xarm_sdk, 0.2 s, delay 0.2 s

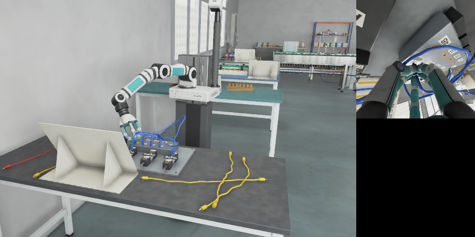R 840 12 895, 21 54 -81, 4 83 56, 11, tips 0 -9 143, 9 -2 145, 8 10 144, -12 13 144, -11 -5 146. Base. Camera 2193 907 1499, -87 -40 -29, -42 91 1
arm.set_servo_cartesian([840.4, 11.6, 894.8, 145.4, 8.9, 171.5])
arm.set_gripper_position(57)
arm.move_thumb(0.0, -9.0, 143.1)
arm.move_index(8.6, -1.9, 145.4)
arm.move_middle(7.9, 10.5, 144.2)
arm.move_ring(-12.5, 12.5, 144.4)
arm.move_little(-11.5, -5.5, 145.6)
base.move(0.0, 0.0, 0.0)

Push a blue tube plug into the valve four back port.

arm.set_servo_cartesian([840.2, 11.6, 889.1, 145.5, 8.7, 171.4])
arm.set_gripper_position(50)
arm.move_thumb(0.0, 8.4, 131.0)
arm.move_index(-22.0, 7.3, 118.9)
arm.move_middle(-10.3, -13.5, 121.5)
arm.move_ring(7.4, -10.7, 122.6)
arm.move_little(18.2, 6.4, 119.4)
